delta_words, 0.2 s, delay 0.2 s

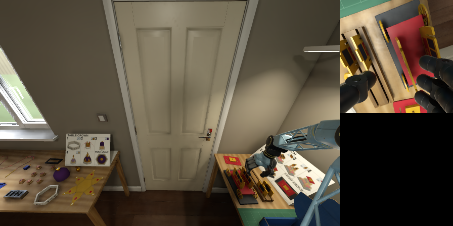R 609 748 511, -7 100 3, -92 -8 38, 60, tips 0 -42 176, 30 41 178, 0 41 178, -30 41 178. Base. Camera 940, 0 47 88, 100 0 0

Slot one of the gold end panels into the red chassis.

R right 23 down 2 near 11 tipnear 1 cw 17 tipright 1 open 36t500480500i500519500m500519500r500518500 B500500500
